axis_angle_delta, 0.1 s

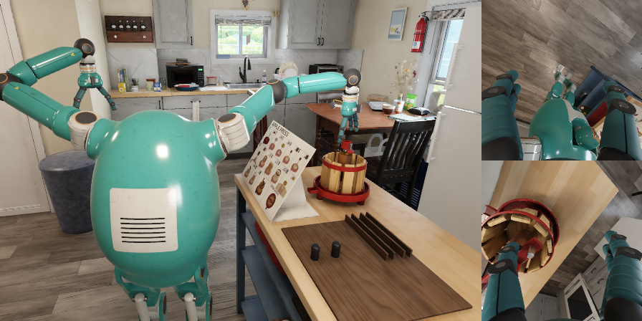R 306 -717 241, 11 -9 -99, 76 -63 15, 126, tips 0 -77 145, 12 74 147, -12 74 147. L 323 324 338, 0 -1 -100, 64 -77 0, 126, tips 0 75 145, 12 -74 147, -12 -74 147. Base. Camera -942 -246 605, 93 -2 -36, -2 -100 1

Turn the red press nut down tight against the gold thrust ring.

right position: -1.3 -4.3 -0.2; rotation: -0.14 -0.98 -0.15 0.6; thumb: 0.0 0.2 0.1; index: 0.0 0.1 0.0; middle: 0.0 0.0 0.0
left position: 0.0 -0.1 0.0
base: 0.0 0.0 0.0
